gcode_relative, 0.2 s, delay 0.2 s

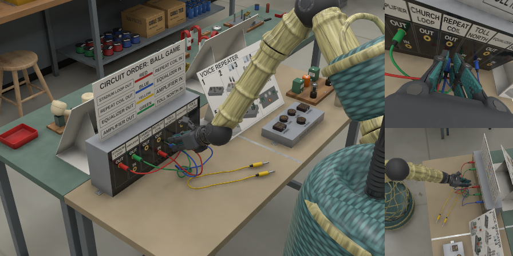R 849 -156 137, 82 7 -57, 10 -100 1, 14. Camera -275 743 1139, 63 -55 -55, -66 -75 0

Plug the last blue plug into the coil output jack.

G91 G1 X1.6 Y0.8 Z0.0 A0.0 B0.0 C0.0 S0.0
